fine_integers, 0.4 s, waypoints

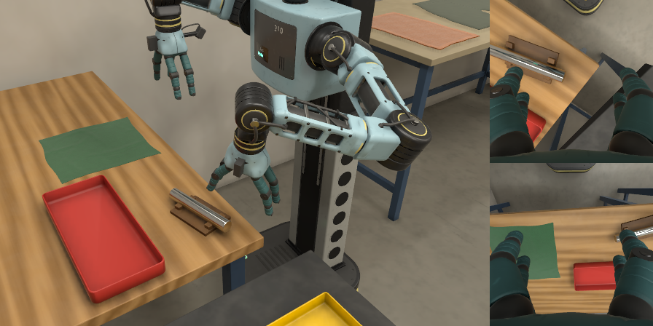R 411 3 229, 0 0 -100, 0 100 0, 112, tips 19 -66 131, 19 66 131, -19 66 131, -19 -66 131. L 415 344 114, -3 -22 -98, -57 81 -16, 112, tips 19 66 131, 19 -66 131, -19 -66 131, -19 66 131. Base. Camera 799 998 685, -43 -72 -55, -86 51 0
41148,280,22883,-2,-31397,34,11170,1856,-6583,13116,1857,6567,13122,-1857,6567,13122,-1857,-6567,13122,41511,34391,11409,8947,-28969,3092,11170,1857,6606,13106,1857,-6612,13103,-1857,-6612,13102,-1857,6606,13105,0,0,0

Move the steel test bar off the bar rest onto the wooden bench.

41146,268,22868,0,-31397,2,11170,1856,-6583,13116,1857,6567,13122,-1857,6567,13122,-1857,-6567,13122,44409,28794,10741,-7208,-30529,2335,11170,1857,6606,13106,1857,-6612,13103,-1857,-6612,13102,-1857,6607,13105,-1,0,0
